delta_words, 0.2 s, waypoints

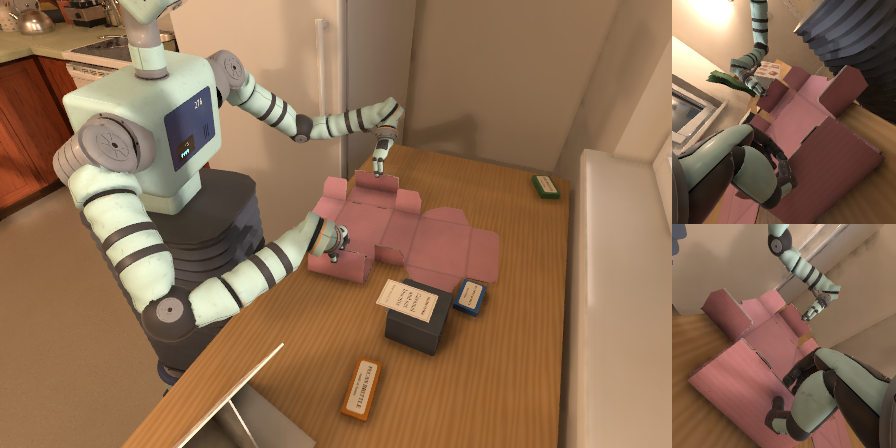R -1 651 679, 14 99 10, 39 -15 91, 3, tips 14 24 90, 16 43 90, 5 36 61. L 124 647 1026, 4 99 -16, 28 14 95, 0, tips 16 -37 86, 15 -49 93, 6 -36 62. Base. Camera 1497, -1 63 77, 100 2 0

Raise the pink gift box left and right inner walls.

R right 1 near 1 tipaway 1 close 3t501507496i502494496m500500498 L left 1 down 4 away 1 tipnear 1t499506504i501504498m500500501 B501499500
